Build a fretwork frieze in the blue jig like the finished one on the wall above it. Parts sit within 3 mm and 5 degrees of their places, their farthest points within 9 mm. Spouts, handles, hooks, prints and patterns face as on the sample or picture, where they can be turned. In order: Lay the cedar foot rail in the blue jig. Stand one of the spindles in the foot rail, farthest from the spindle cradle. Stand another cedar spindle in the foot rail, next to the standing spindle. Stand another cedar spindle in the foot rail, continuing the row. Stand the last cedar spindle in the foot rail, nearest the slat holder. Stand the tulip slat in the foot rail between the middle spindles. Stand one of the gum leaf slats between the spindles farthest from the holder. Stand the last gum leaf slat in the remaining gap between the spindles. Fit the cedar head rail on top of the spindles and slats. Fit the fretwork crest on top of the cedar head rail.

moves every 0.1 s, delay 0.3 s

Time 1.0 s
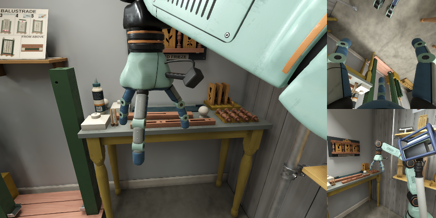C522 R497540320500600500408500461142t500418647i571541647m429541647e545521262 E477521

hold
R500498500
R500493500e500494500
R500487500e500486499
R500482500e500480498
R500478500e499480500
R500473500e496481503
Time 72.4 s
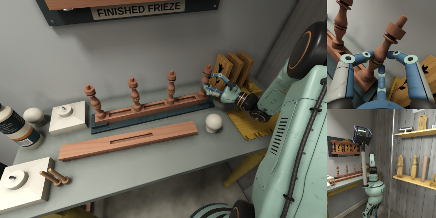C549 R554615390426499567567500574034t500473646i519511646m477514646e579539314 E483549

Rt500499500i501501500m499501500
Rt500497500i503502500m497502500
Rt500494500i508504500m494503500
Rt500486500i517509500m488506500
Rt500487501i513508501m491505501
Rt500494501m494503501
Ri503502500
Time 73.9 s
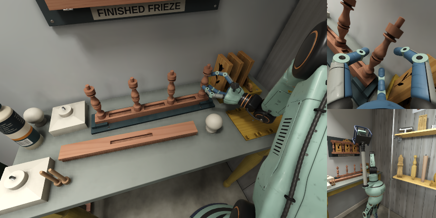C549 R557614387424501565565497576065t500460647i535520647m466520647e580539313 E483549

R508484496507488488500
R509484498507488488500
R509483499508488488500
R509483500508488488500
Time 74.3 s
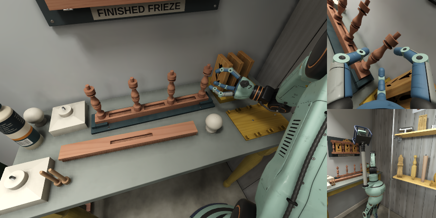C549 R561608384415508552550478584065t500460647i535520647m466520647e583536308 E483549

R509484501508488488500
R509484501508488487500
R509484502507489488500
R509484502507488488500
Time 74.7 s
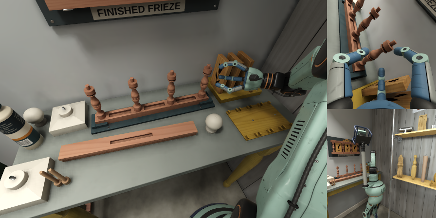C549 R565601383410519538528461587065t500460647i535520647m466520647e583534306 E483549

R509485502508488488500
R508485502508489488500
R508485502508489488500
R508485502508488488500
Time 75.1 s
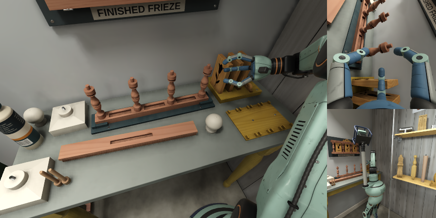C549 R569595383409533524504448585065t500460647i535520647m466520647e583533305 E483549

R507486503508488488500
R506487504508488488500
R505489505507488488500
R505491506507488488500
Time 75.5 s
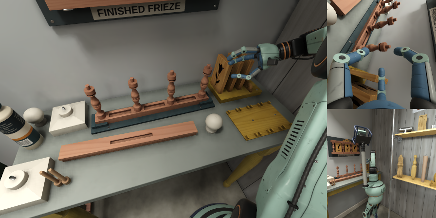C549 R573589384413548514479439577065t500460647i535520647m466520647e582533306 E483549

R504492506508489488500
R503492507508489488500
R503494508508488488500
R503496509508488487500
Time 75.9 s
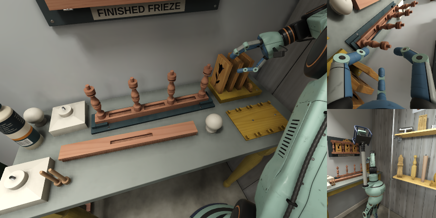C549 R575585385420560506457438565065t500460647i535520647m466520647e581535308 E483549

R501497510508488487500
R500498509508489488500
R499500510508489488500
R499501511507488488500
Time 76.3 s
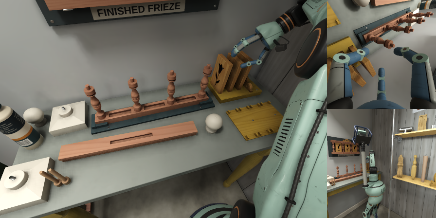C549 R577582389435576500433442546065t500460647i535520647m466520647e579537311 E483549

R499503513507488487500
R498504514508489487500
R497505514508489488500
R496506513508488488500
